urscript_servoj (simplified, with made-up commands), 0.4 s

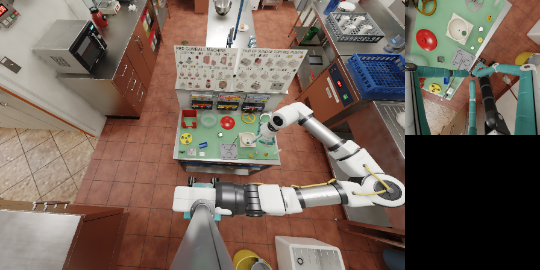R joints -11 111 18 121 -68 83 34, 353 -318 1235, 0 5 -100, -100 -2 -1, 18, tips 0 -15 167, 13 8 167, -13 8 168. Torso joints 523. Base. Camera 33 -7 2024, 40 3 -92, 6 -100 -1
servoj([-0.1937, 1.9330, 0.3065, 2.1033, -1.1784, 1.4412, 0.5857])
rq_move(229)
set_thumb([0.000, -0.015, 0.167])
set_index([0.013, 0.008, 0.167])
set_middle([-0.013, 0.008, 0.168])
set_torso([0.523])
set_base([0.000, 0.000, 0.0000])

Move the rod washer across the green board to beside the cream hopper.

servoj([-0.2465, 1.9285, 0.2118, 2.1123, -1.3189, 1.4564, 0.5552])
set_thumb([0.000, -0.016, 0.167])
set_middle([-0.013, 0.008, 0.167])
